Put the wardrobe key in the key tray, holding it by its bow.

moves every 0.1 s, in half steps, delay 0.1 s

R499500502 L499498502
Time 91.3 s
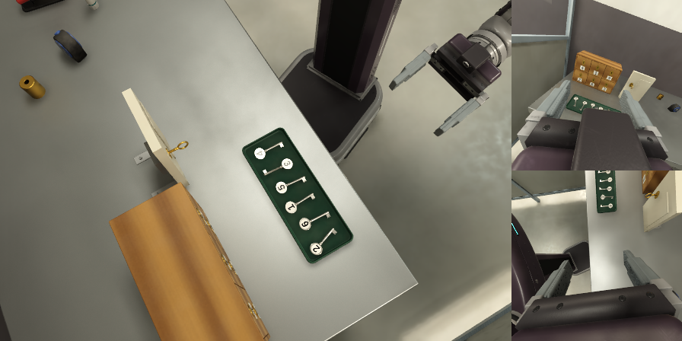C571 R463633406529590468419505441094e482534462 L555653331422507437437488577094e602580365

L490500503
L479500506501500498496
L457500508503502495500
L433502513504502491496
L411506517505504488500
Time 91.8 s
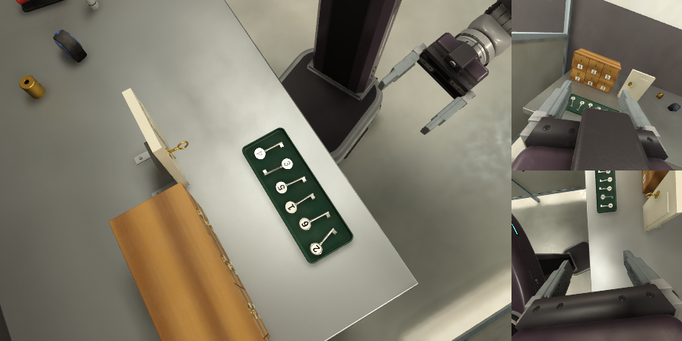C571 R463633407528590468419505441094e482534462 L548653332422510438437489577086e598579363

L397508519507504488495
L389508519508504485500
L385510520508504483495
L387510519508506483500
L388512517508506483494
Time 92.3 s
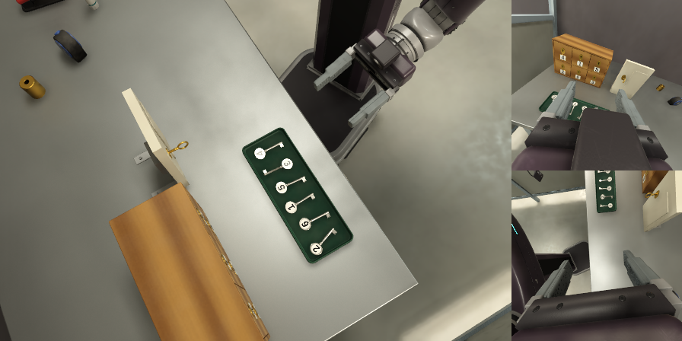C571 R463633406528590468419505441094e482534462 L518656335422524442439491579076e567575358

L388514517509506481500
L387516513509506481494
L389520511509506479500
L389524511510506476491
L392528508514508475500
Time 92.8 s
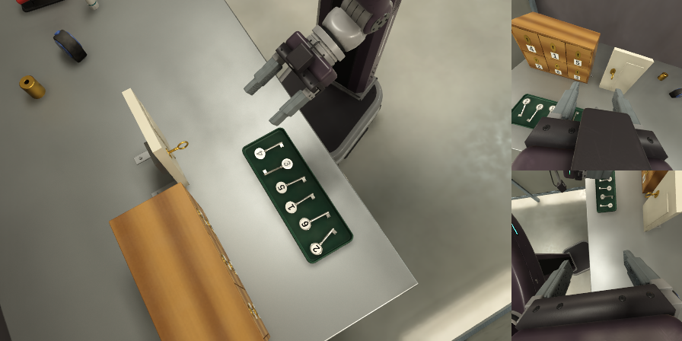C571 R463633407528590468419505441094e482534462 L487661338425543449442496581055e535568369

R502498501 L395536503515510473492
L406540499515510471500
L420540498513510471497
L443532495510510476500
L467522495508506483500
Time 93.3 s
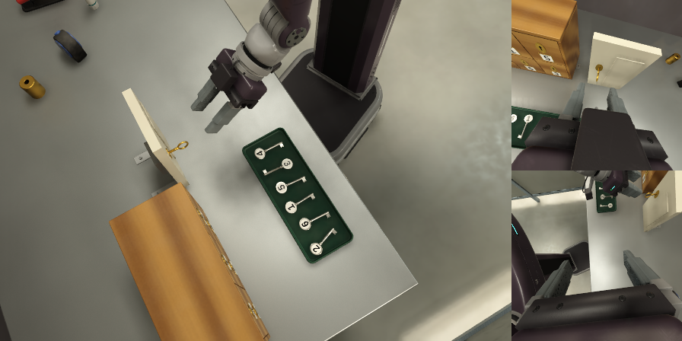C571 R463633406529590468419505441094e482534462 L460673337436567463449499586044e518570375

L484510496504504491500
L494504502501502496500
hold
hold
L502498499
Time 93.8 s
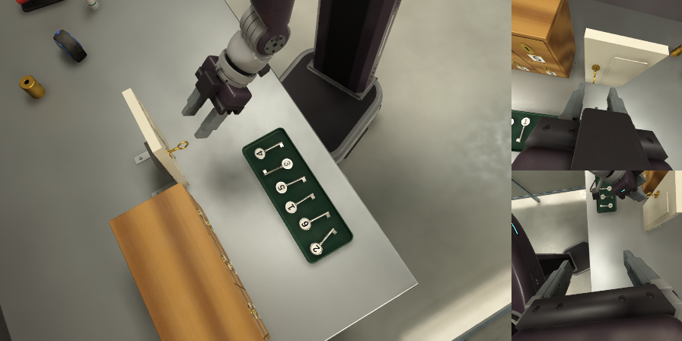C571 R463633407529590468419505441094e482534462 L458675337439571465451500587044e517571375

hold
hold
L504496501
hold
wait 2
L492506494500500500495
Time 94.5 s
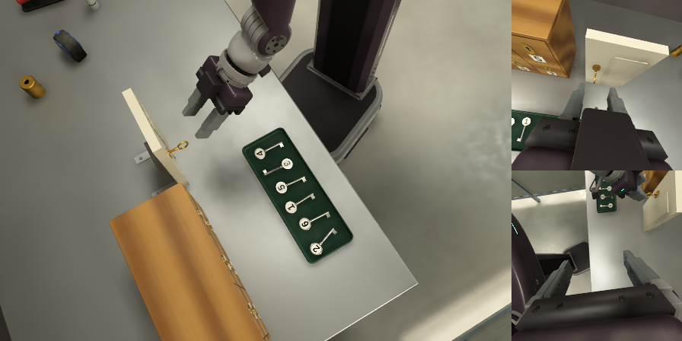C571 R463633407529590468419505441094e482534462 L458674336439571465451500587044e517571375

L482514486500500500486
L474522480
L469526478501502502494
L472524481
L479520485500500500500
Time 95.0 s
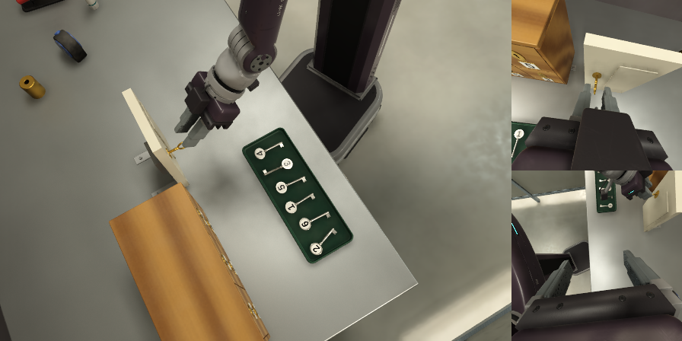C571 R463633407529590468419505441094e482534462 L452680331438571466451500587024e513577372

L488514493
L493508496
L498502499
L500500500500500500497
L502498501500500500497
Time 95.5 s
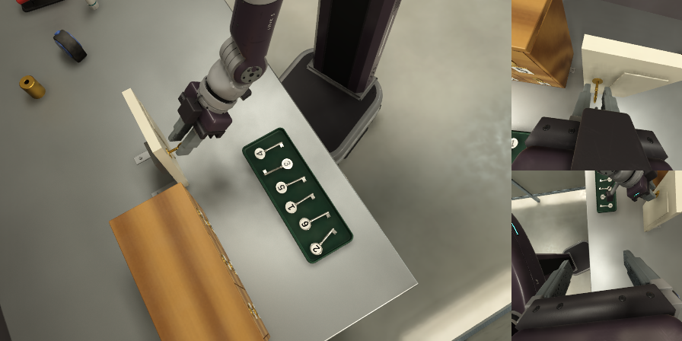C571 R463633407529590468419505441094e482534462 L449683329438571466451500587024e511582371

L502498501500500500479
hold
hold
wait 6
L501498504
hold
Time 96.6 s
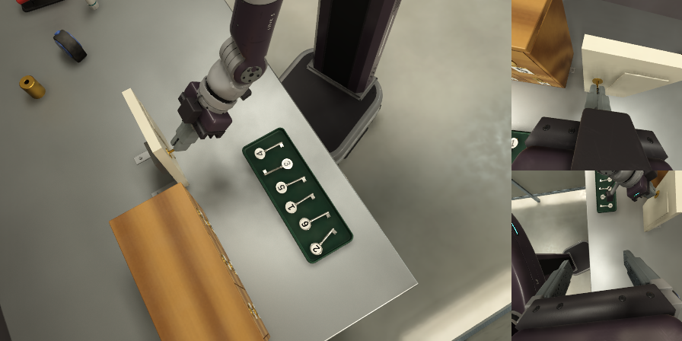C571 R463633407529590468419505441094e482534462 L449683329438571466451500587003e511582371

hold
hold
L505500505
L508500508
L520498513
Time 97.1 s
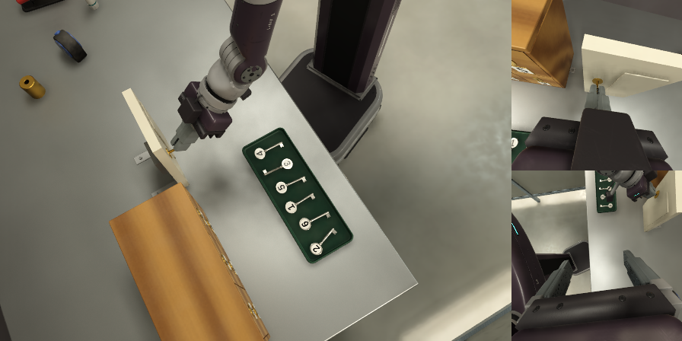C571 R463633406529590468419505441094e482534462 L449683329438571465451500587003e511582371

L533498520
L542498523
L545500520
L556504507498500499500
L568508489495498495500
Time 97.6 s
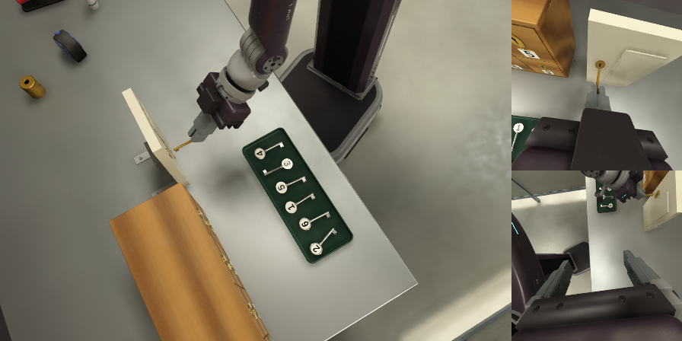C571 R463633407529590468419505441094e482534462 L458683334438571465451500587003e514579372

L579512471490496493500
L586512457487496491500
L588514452487496491500
L590516452487496491500
L588518450487496491500
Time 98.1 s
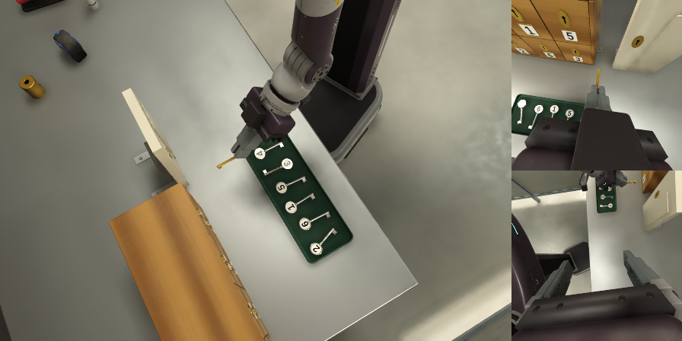C571 R463633407529590468419505441094e482534462 L483688323445571456449513585003e525579362

L584522451487496489500
L579530455487496489500
L575538458487496489500
L573540458487494491500
L568538462487494491500
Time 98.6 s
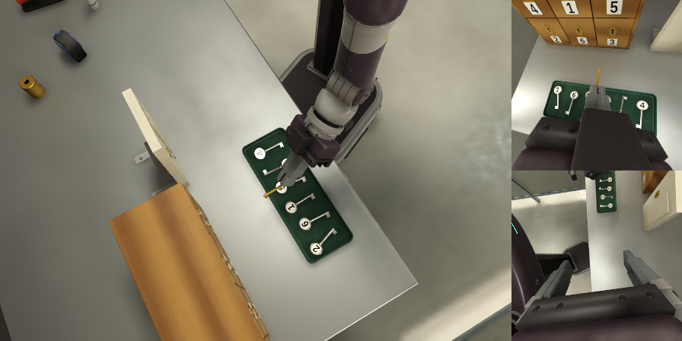C571 R463633406529590468419505441094e482534462 L502696312452570448449526582003e534586354

L553530473490496493500
L535518484493498496500
L516508491
L506502498
hold
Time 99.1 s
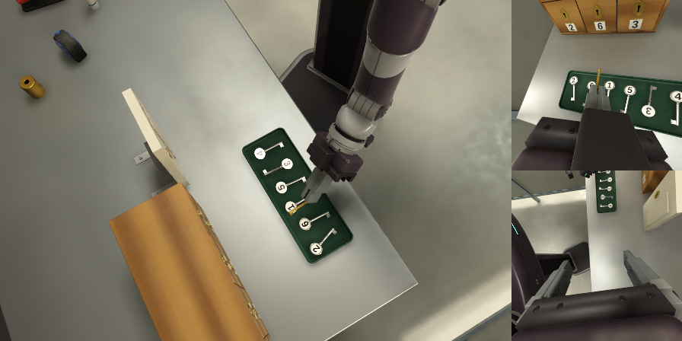C571 R463633406529590468419505441094e482534462 L513702306456569442449533579003e541594349

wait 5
L499498502
hold
hold
hold
L502506499499500498500
L505518496
L505530495
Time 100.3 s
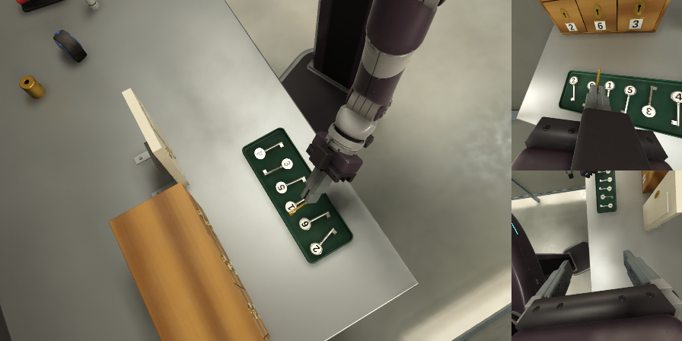C571 R463633406529590468419505441094e482534462 L513703306456569442449534579003e541594349

L506534492
L505530496499500498500
L504522499
L501514502
L501508502
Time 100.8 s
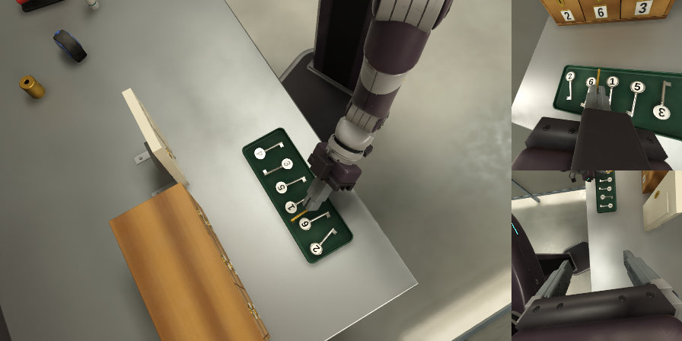C571 R463633406529590468419505441094e482534462 L514711304457569442449534579003e541602347

hold
hold
hold
L501496502498500501510
L501492502498500501517
L501488502
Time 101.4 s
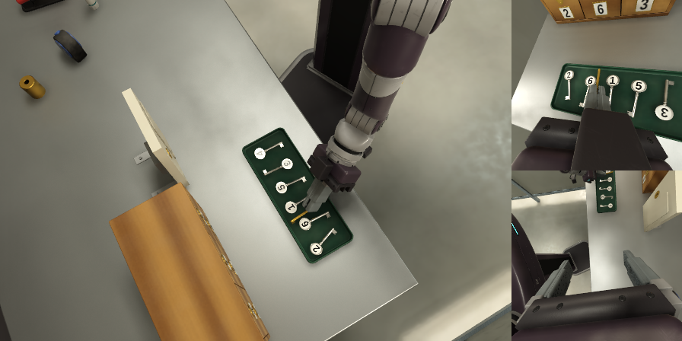C571 R463633406529590468419505441094e482534462 L514712305457569442449535579019e541603347

L501486502500500500508
L501482502
L503476503502500501511
L508462508507500504500
L515446515513500509507
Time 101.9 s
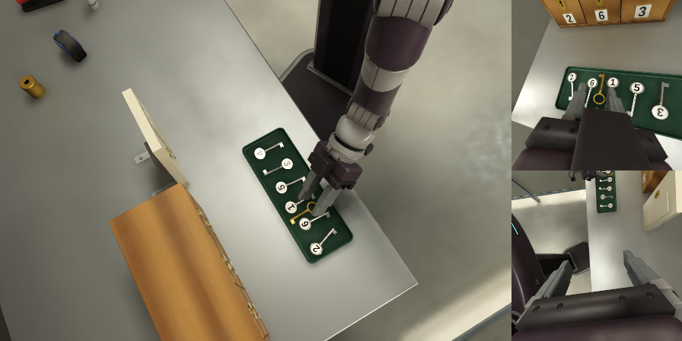C571 R463633406529590468419505441094e482534462 L514708305457569442449534579039e542599347

L522436519520500511500
L527434522525502514504
L524444520522502512500
L518462514515502508500
L508480508509500504500
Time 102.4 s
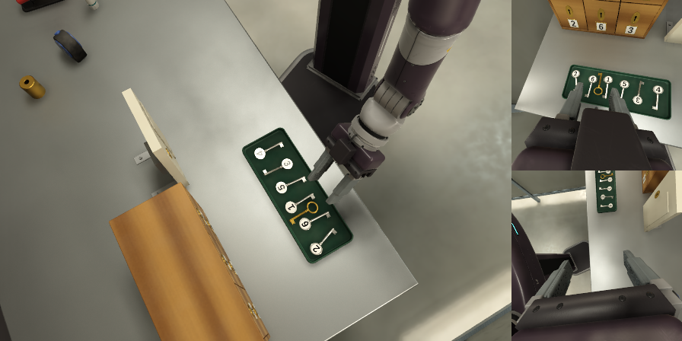C571 R463633407529590468419505441094e482534462 L520693309450573454447515583050e551582349

hold
hold
hold
hold
hold
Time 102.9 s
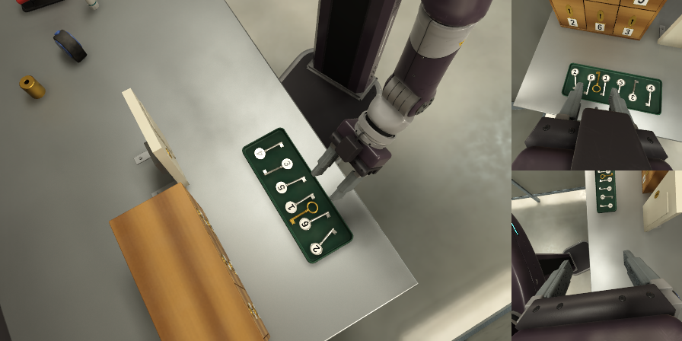C571 R463633406529590468419505441094e482534462 L521690310448574457446511584050e553580349

hold
hold
hold
hold
hold
